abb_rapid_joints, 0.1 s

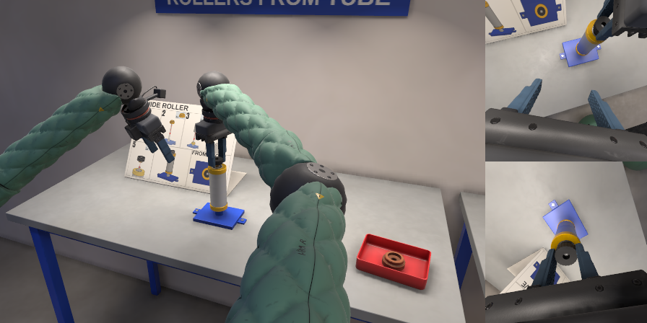R joints 84 -10 -72 46 -108 99 155, 933 265 195, 0 0 -100, -98 20 0, 32. L joints 53 49 -31 107 -115 101 17, 815 366 244, 35 -14 -93, -36 -93 0, 78. Torso joints 714. Base. Camera 128 -257 633, 80 43 -42, 48 -88 -1
T_ROB_R: MoveAbsJ [84.3,-9.8,-71.9,45.8,-107.8,98.9,154.7], vmax, fine, tool0;
T_ROB_R: g_MoveTo 32.1;
T_ROB_L: MoveAbsJ [52.6,49.1,-31.2,107.3,-115.0,101.2,16.6], vmax, fine, tool0;
T_ROB_L: g_MoveTo 78.2;
Set_torso [713.9];
Set_base [0.0,0.0,0.0];

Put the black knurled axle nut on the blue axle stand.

T_ROB_R: MoveAbsJ [84.6,-9.6,-72.7,46.0,-107.0,98.4,142.7], vmax, fine, tool0;
T_ROB_R: g_MoveTo 47.1;
Set_base [0.0,0.1,0.0];
